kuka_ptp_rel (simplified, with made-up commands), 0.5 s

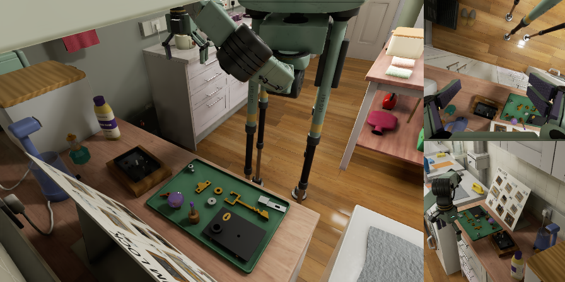R joints 6 118 54 111 49 109 46, 320 -324 258, 0 0 -100, -2 100 0, 120. Torso joints 553. Base. Camera 1054 85 549, -72 -33 -61, -38 93 -6

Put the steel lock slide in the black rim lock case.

PTP_REL {A1 -14.42, A2 0.89, A3 0.07, A4 4.31, A5 -1.62, A6 -3.46, A7 -19.33}
GRIP(62.7)
